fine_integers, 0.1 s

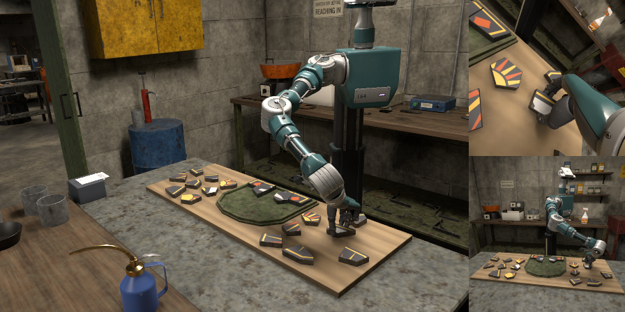R 515 -220 37, 0 0 -100, -70 72 0, 42, tips 15 17 125, 23 74 125, 6 75 125, -10 40 63, -21 40 56. Base. Camera 1536 -539 636, -95 2 -32, 4 100 -6
51499,-21954,3685,-11784,29080,-11,4239,1528,1706,12453,2342,7421,12531,645,7469,12522,-973,4017,6254,-2087,3971,5601,0,0,0

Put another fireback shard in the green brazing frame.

51456,-21927,3910,-11779,29081,-1,2783,1820,5378,11261,2169,5373,11964,515,5417,11828,-975,4013,6019,-2042,4022,5471,0,0,3
